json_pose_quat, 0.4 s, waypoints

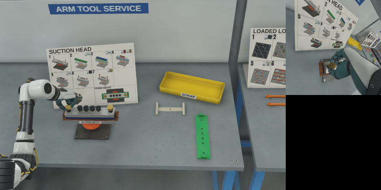R 569 -236 154, -1 0 -100, 79 -61 -1, 19, tips 16 31 124, 23 64 125, 5 64 125, -10 40 61, -21 39 55. Base. Camera -596 -681 1379, 71 6 -70, 4 -100 -5
{"arm": {"position": [0.569, -0.236, 0.154], "rotation": [0.001, -0.897, -0.442, 0.003], "gripper": 0.019, "thumb": [0.016, 0.031, 0.124], "index": [0.023, 0.064, 0.125], "middle": [0.005, 0.064, 0.125], "ring": [-0.010, 0.040, 0.061], "little": [-0.021, 0.039, 0.055]}, "base": [0.000, 0.000, 0.000]}

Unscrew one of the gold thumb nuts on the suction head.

{"arm": {"rotation": [0.003, -0.630, -0.777, 0.001], "gripper": 0.003, "thumb": [0.018, 0.061, 0.110], "index": [0.021, 0.048, 0.119], "middle": [0.005, 0.048, 0.118], "ring": [-0.010, 0.040, 0.058], "little": [-0.021, 0.040, 0.052]}}
